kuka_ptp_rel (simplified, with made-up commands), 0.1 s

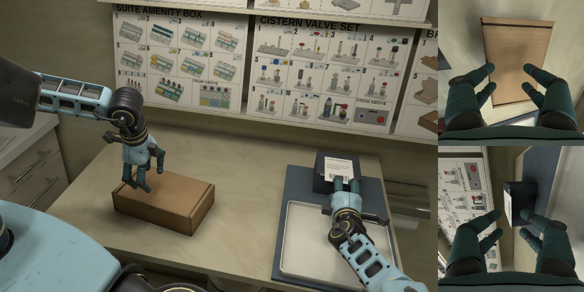R joints 85 74 -110 92 -47 -17 -42, 657 -404 95, 97 12 -21, -20 -2 -98, 29, tips 19 -23 131, 19 22 131, -19 23 131, -19 -22 131. L joints 116 25 -112 99 -81 72 69, 502 60 119, 23 -1 -97, 97 -2 23, 45, tips 18 27 131, 19 -34 132, -19 -34 131, -19 28 131. Torso joints 657. Base. Camera -126 -350 690, 79 28 -55, 35 -94 2

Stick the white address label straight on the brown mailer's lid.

R: PTP_REL {A1 0.01, A2 0.09, A3 0.01, A4 0.09, A5 -0.02, A6 -0.01, A7 0.00}
R: GRIP(29.2)
L: PTP_REL {A1 -1.03, A2 -1.76, A3 1.09, A4 -7.81, A5 2.80, A6 3.48, A7 -5.79}
L: GRIP(41.3)
L: SET_thumb({thumb_x 0.0, thumb_y -2.4, thumb_z 0.3})
L: SET_ring({ring_x 0.0, ring_y -2.1, ring_z 0.3})
